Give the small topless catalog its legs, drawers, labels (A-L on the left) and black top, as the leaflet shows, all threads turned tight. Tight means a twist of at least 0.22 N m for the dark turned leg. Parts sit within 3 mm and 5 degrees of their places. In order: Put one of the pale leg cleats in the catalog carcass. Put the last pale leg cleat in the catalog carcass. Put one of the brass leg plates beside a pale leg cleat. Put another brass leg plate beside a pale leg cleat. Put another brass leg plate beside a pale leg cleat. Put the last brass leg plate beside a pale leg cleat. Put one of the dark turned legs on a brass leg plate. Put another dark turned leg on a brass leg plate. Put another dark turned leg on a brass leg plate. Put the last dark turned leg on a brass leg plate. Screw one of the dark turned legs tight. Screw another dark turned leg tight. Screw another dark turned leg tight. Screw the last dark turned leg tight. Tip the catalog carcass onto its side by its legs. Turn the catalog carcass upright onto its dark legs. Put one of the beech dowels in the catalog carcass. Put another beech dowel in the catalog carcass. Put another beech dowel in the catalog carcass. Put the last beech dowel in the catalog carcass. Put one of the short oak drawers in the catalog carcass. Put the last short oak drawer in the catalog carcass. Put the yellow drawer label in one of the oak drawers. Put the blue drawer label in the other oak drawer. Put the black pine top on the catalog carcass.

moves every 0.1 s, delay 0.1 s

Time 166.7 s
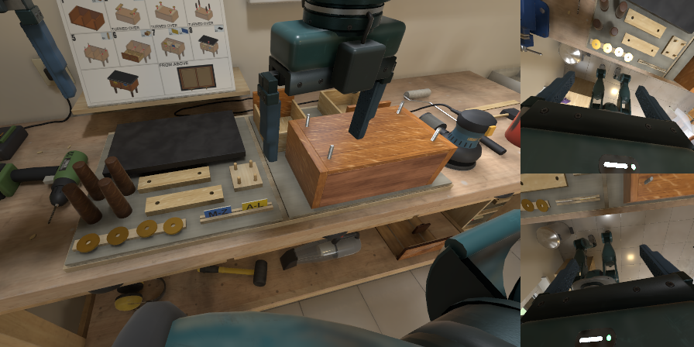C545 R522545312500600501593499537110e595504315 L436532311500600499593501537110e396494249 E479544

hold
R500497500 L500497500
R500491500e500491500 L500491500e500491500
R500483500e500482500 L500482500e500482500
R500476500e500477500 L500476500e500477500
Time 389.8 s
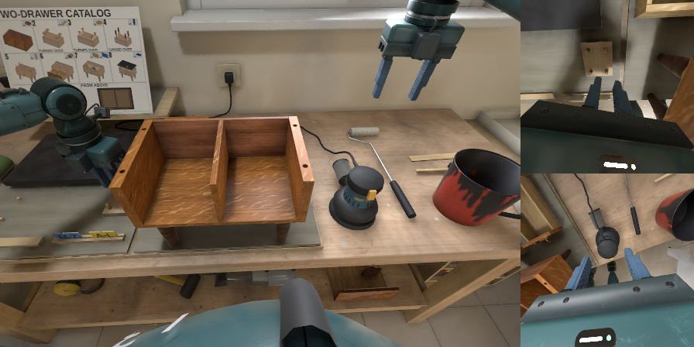C546 R572559367499600502599501487060e595522297 L420607346500600501598500479022e381541281 E508545

L500522500
L500510500
L500503500
L500502500
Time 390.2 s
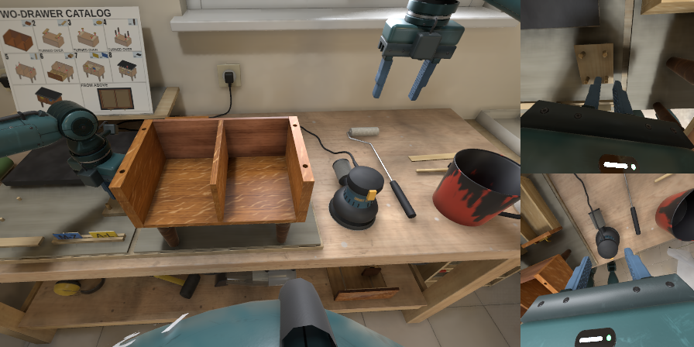C546 R572559367499600502599501487060e595522297 L420615346501600501598500479022e382544282 E508545

hold
hold
hold
L500506500
L499513499
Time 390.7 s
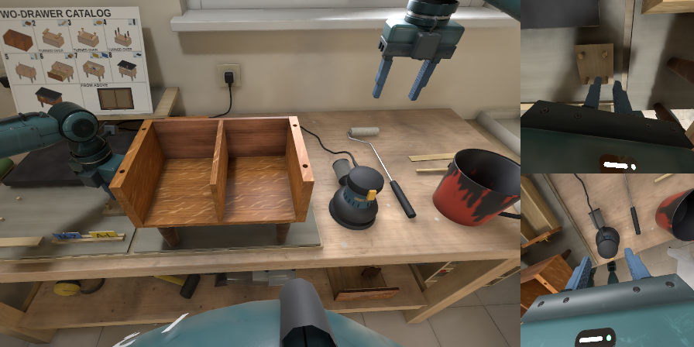C546 R572559367499600502599501487060e595522297 L420616346501600501598500479022e382544282 E508545

L499514499
L500511500
L500506500
hold
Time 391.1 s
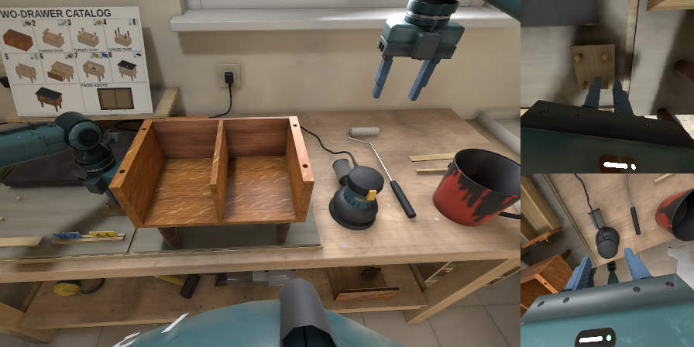C546 R572559367499600501599501487060e595522297 L420621345501600501598499479022e382545283 E508545

hold
L500500500500500500478
hold
hold
hold
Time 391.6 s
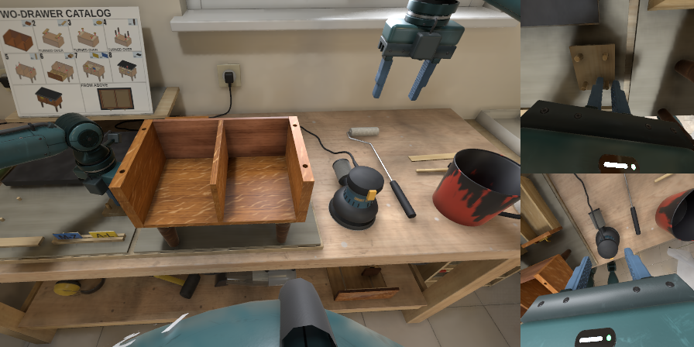C546 R572559367499600502599501487060e595522297 L420621345501600501598500479012e382546283 E508545

hold
hold
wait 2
L500491500
L500480500
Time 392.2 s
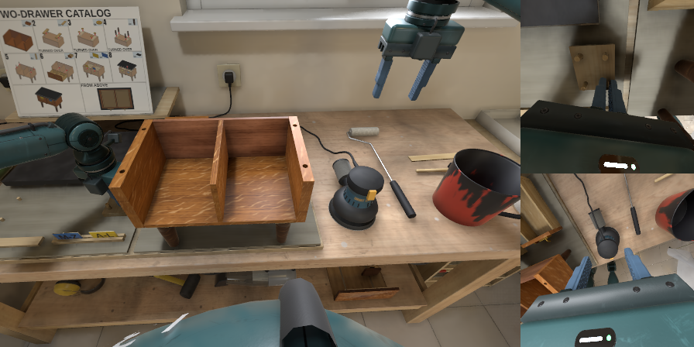C546 R572559367499600502599501487060e595522297 L420621345501600501598500479007e382546283 E508545

L500465500
L500454500
L500447500e497485497
L500445500e498484499
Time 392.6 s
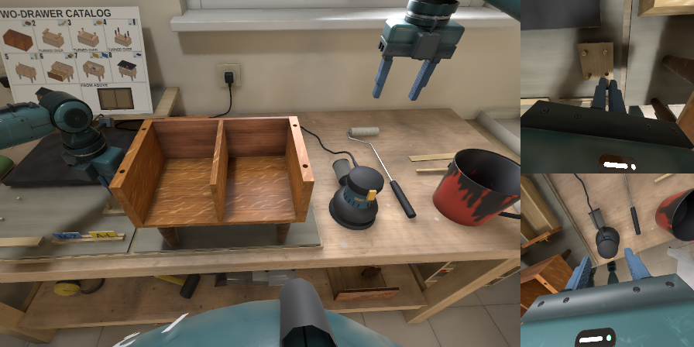C546 R572559367499600501599501487060e595522297 L420611345501600501598500479007e381542281 E508545

L500444500
L500445500
L502447500
L506450501
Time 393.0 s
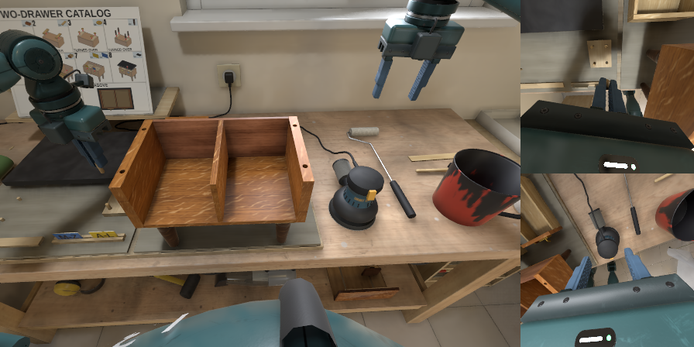C546 R572559367499600501599501487060e595522297 L419584345501600501598500479007e381537280 E508545

L514456502
L522463503
L533472503e516485521
L541479504e519486523
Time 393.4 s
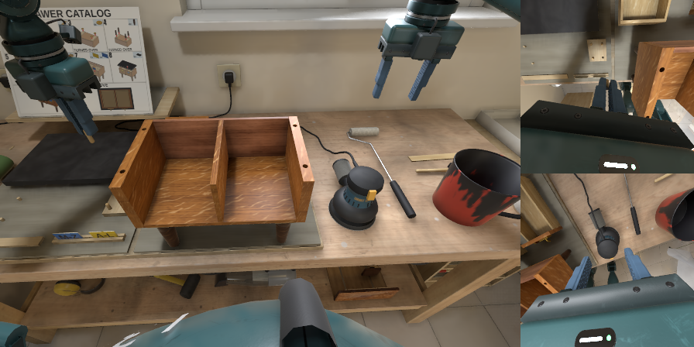C546 R572559367499600501599501487060e595522297 L425565346500600501598500479007e384532286 E508545

L547486505
L552491506
L555495506
L556497506e532484525
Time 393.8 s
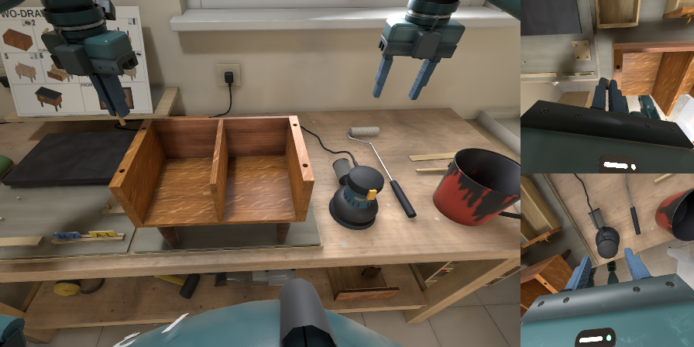C546 R572558367499600502599501487060e595522297 L444558348500600501598500479007e394527297 E508545

L556498506e535481523
L556497505
L556498505
L555498506
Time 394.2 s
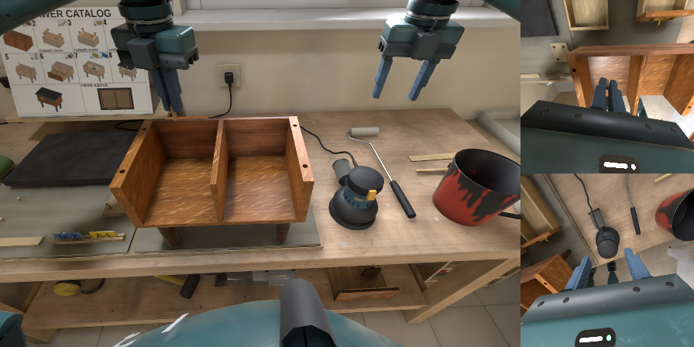C546 R572559367499600502599501487060e595522297 L468557350500600500598500479007e409521308 E508545

L555498506
L556497506500500500500e549492514
L556497506e551492511
L556497506e552494507
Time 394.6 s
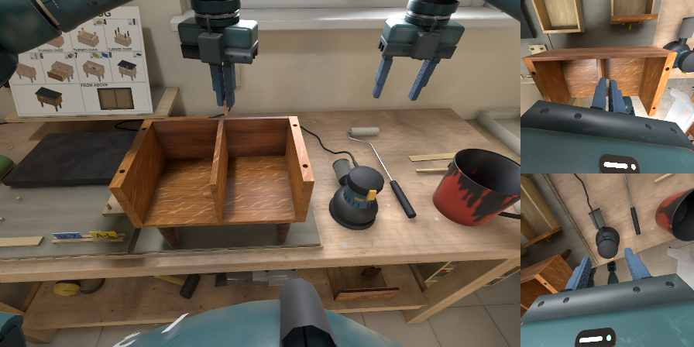C546 R572558367499600502599501487060e595522297 L492556353500600500598499479007e429518316 E508545

L555499505e554496504
L551501505
L540509504
L526517503
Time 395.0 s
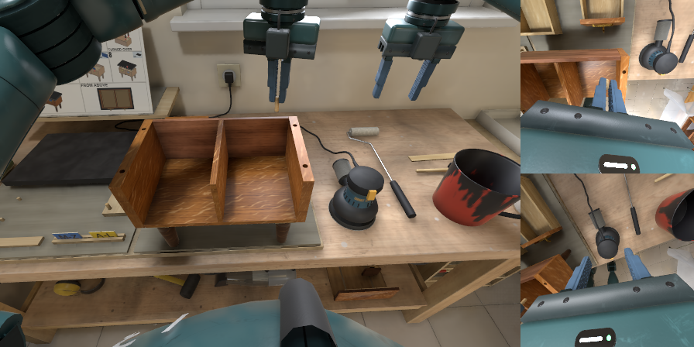C546 R572559367499600501599501487060e595522297 L513555355500600499598500479007e452517318 E508545

L512516502
L504510501
L500504500
L500502500
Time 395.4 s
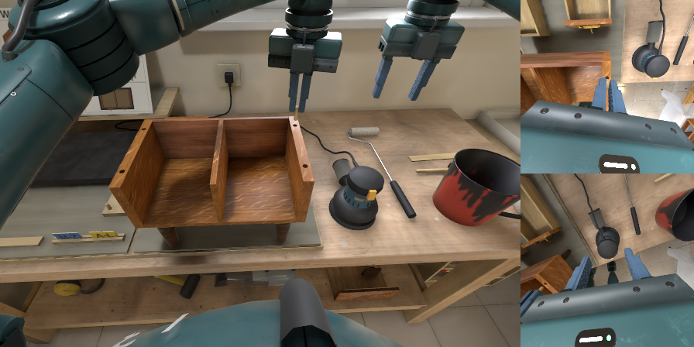C546 R572559367499600501599501487060e595522297 L523561356501600500598499479007e459520318 E508545

hold
hold
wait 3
L499502500499500500500
L499504500
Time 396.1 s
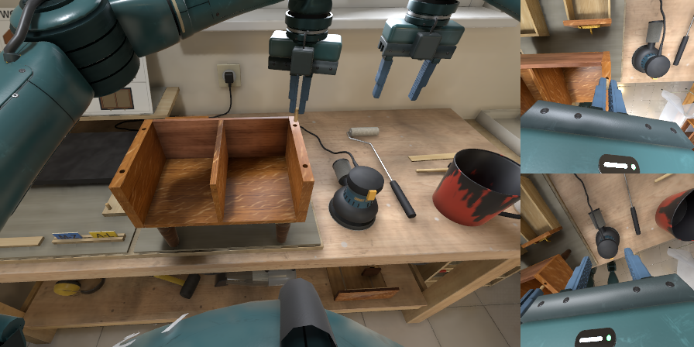C546 R572559367499600502599501487060e595522297 L523562356501600500598499479007e459520318 E508545

L500505500499500500500
L500505500
L500506500
L500506500
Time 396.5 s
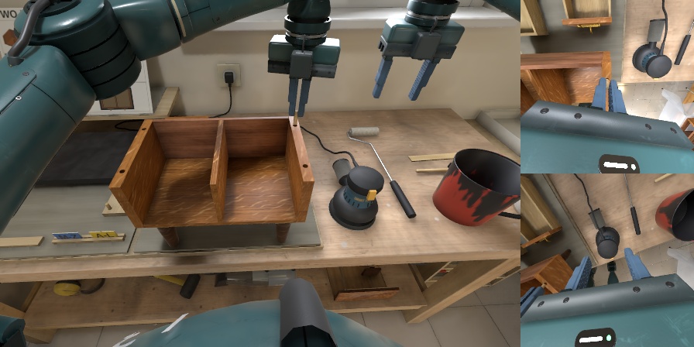C546 R572559367499600501599501487060e595522297 L523564356501600498598499478007e459521319 E508545

L500506500
L500505500
hold
hold
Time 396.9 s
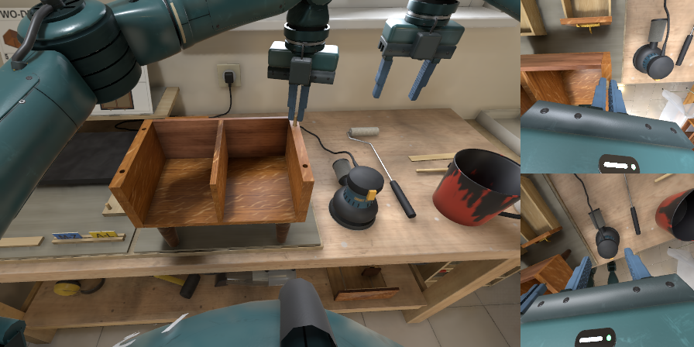C546 R572559367499600502599501487060e595522297 L523566356501600498598499479007e458522319 E508545

hold
L500503500
L500506500
L500506500
L500504500
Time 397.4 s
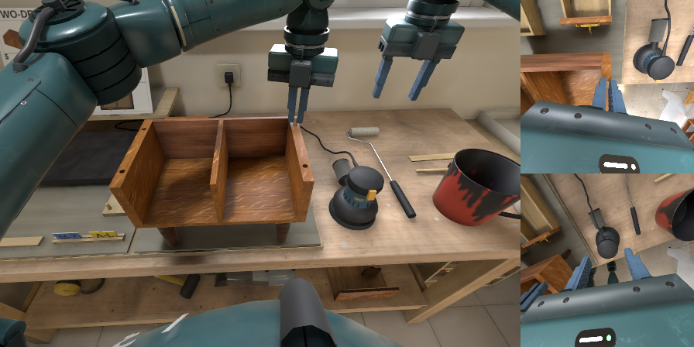C546 R572559367499600502599501487060e595522297 L523567356501600498598499478007e458523319 E508545

L500502500
hold
hold
L500500500500500500513
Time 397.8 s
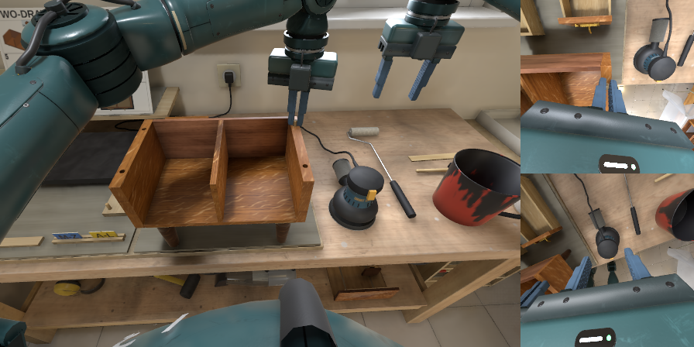C546 R572559367499600502599501487060e595522297 L523569356501600498598499479007e458524319 E508545

hold
hold
hold
L500495500
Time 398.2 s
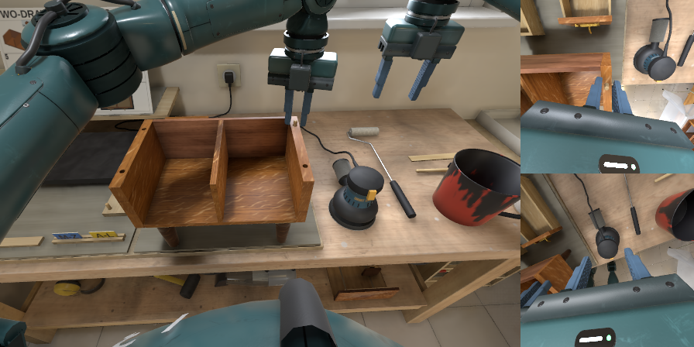C546 R572559367499600502599501487060e595522297 L523569356501600498598499479020e458524319 E508545

L500486500
L496477500e499486497
L489472500500500500503e493483497
L478474500
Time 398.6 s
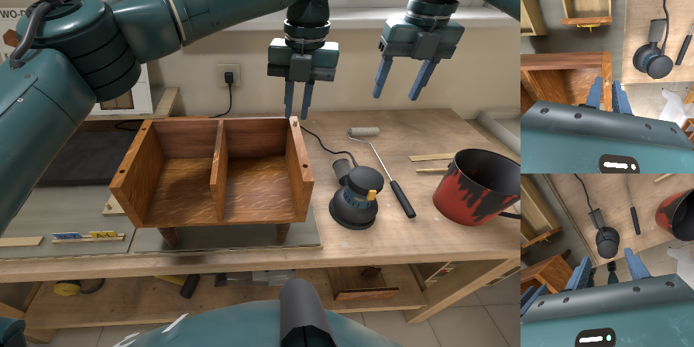C546 R572559367499600501599501487060e595522297 L522563356501600498598499478020e458521319 E508545

L467483501
L457493501
L450500501
L446505501500500500500e449504495
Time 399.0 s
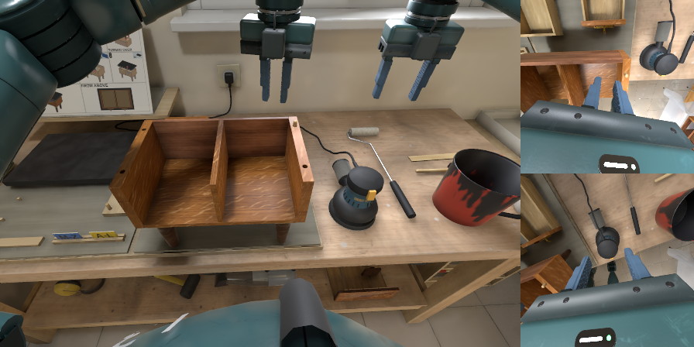C546 R572559367499600501599501487060e595522297 L509556356501600499598499478023e446518318 E508545

L445506501e451504492
L444506501e452507489
L444506501e455507487
L444506501e457507484
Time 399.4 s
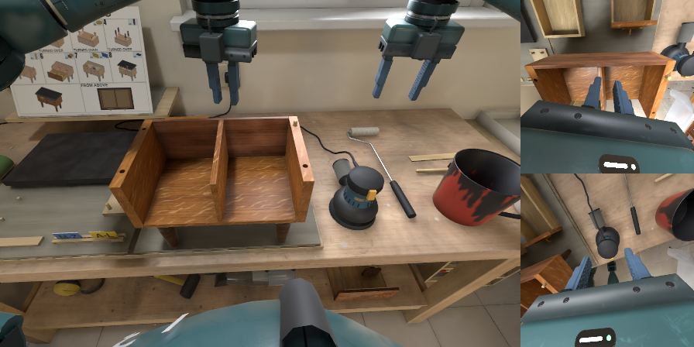C546 R572559367499600501599501487060e595522297 L489557357501600499598499479023e425520315 E508545

L444506501e460507482
L444506501500500500500e463508481
L444506501e466507480
L444506501
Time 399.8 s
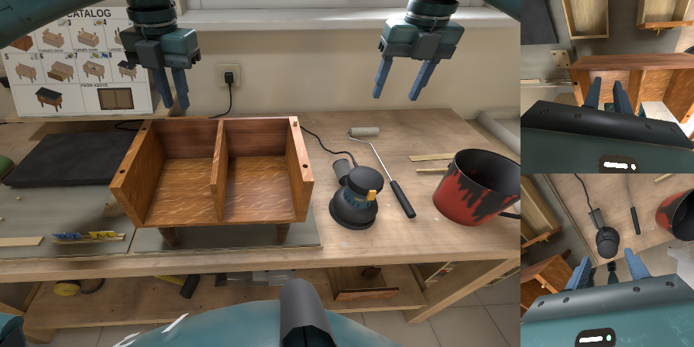C546 R572559367499600501599501487060e595522297 L462560357501600500598499478023e407523307 E508545

L444507501
L447510501
L451513502
L458518501
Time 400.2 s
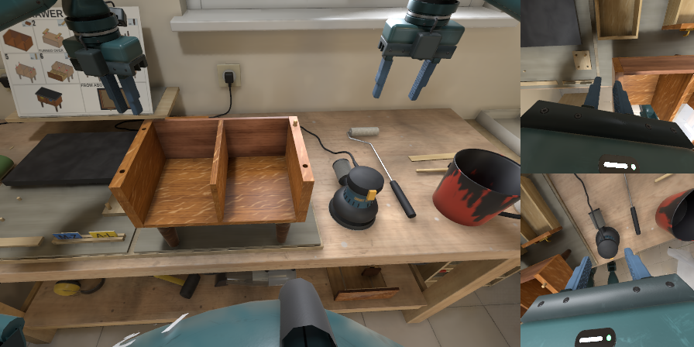C546 R572559367499600502599501487060e595522297 L438563357501600500598499479023e395527298 E508545

L464523501
L471530501
L479537501e490508488
L488544500501500500500
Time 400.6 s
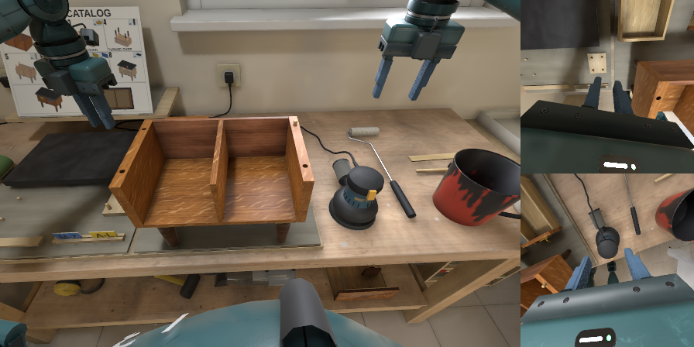C546 R572559367499600502599501487060e595522297 L422573358501600500598499479023e388532292 E508545

L495550500
L499555500
L500556500
L500553500
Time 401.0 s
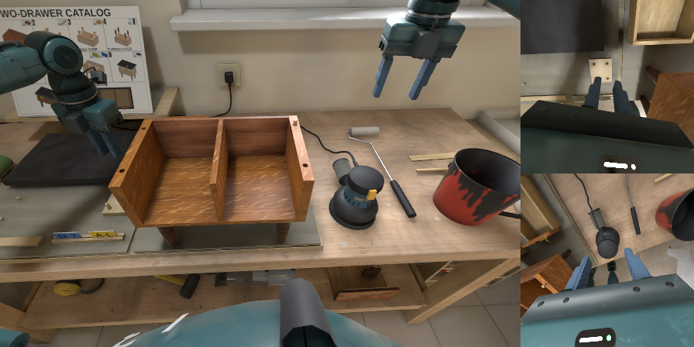C546 R572558367499600502599501487060e595522297 L419594358501600501598499478023e386537290 E508545

L500546500
L501533500
L500519500
L500508500
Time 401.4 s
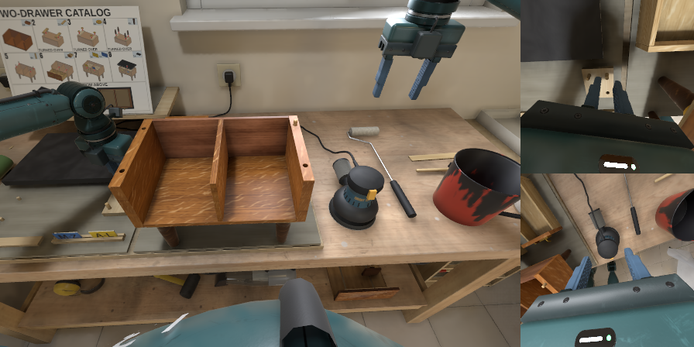C546 R572558367499600502599501487060e595522297 L419613358501600500598499478023e387543291 E508545

L500503500
hold
hold
hold
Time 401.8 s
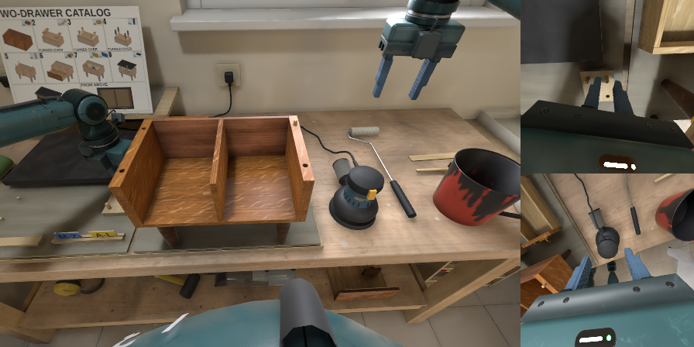C546 R572558367499600501599501487060e595522297 L419616358501600501598499479023e388544291 E508545

hold
L500507500
L500513500
L500514500e502501502
L500511500
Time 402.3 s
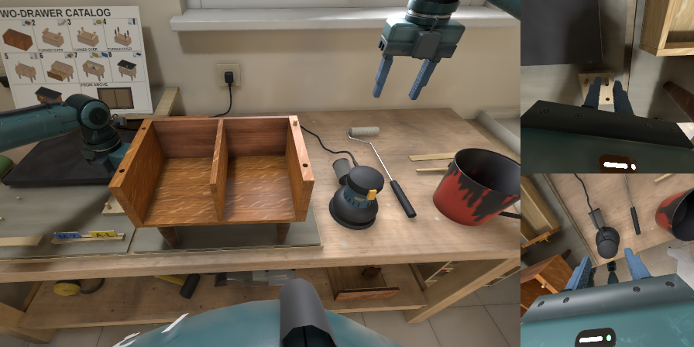C546 R572558367499600501599501487060e595522297 L419619358501600501598499479023e388545291 E508545

hold
L500502500
hold
L500500500500500500477
L500501500
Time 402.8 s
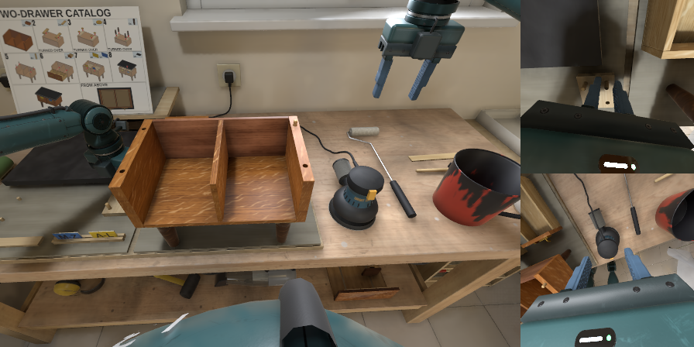C546 R572558367499600501599501487060e595522297 L419621358501600501598499479023e388545292 E508545

hold
hold
hold
hold
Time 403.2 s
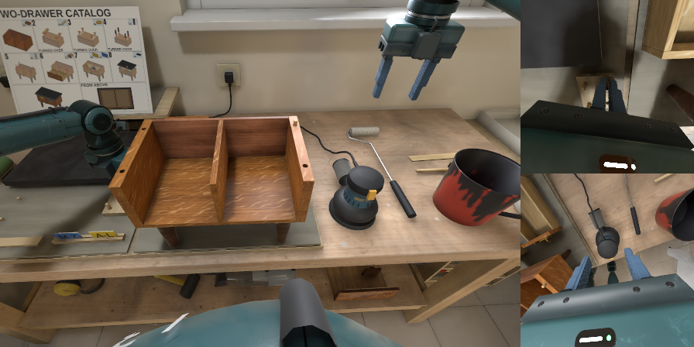C546 R572558367499600502599501487060e595522297 L419622358501600501598499479007e389545292 E508545

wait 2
L500491500
L500480500
L500465500
L500454500
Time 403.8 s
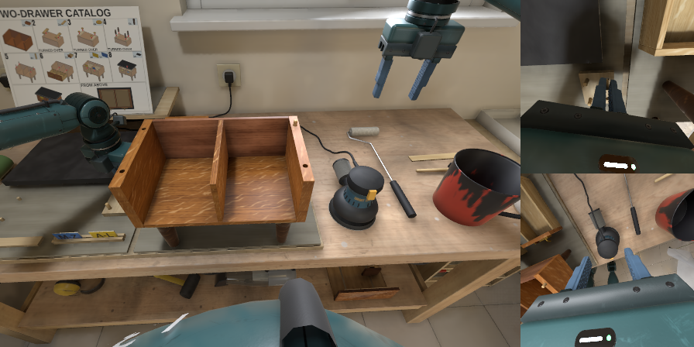C546 R572558367499600501599501487060e595522297 L419616358501600501598499479007e388544291 E508545

L500447500
L500445500
L500444500e500482499
L500445500e502480502
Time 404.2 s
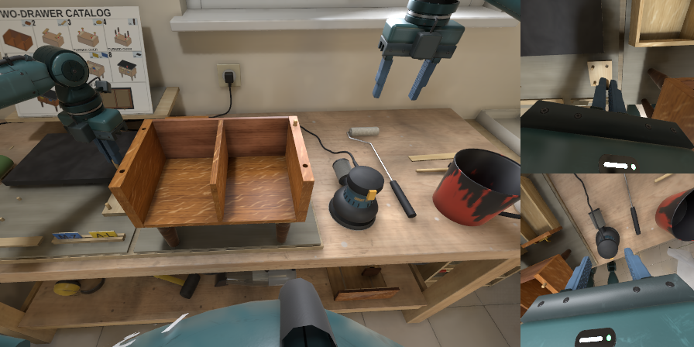C546 R572558367499600501599501487060e595522297 L419593358501600501598499479007e386538289 E508545

L502449499
L505453499
L510460497
L516466495
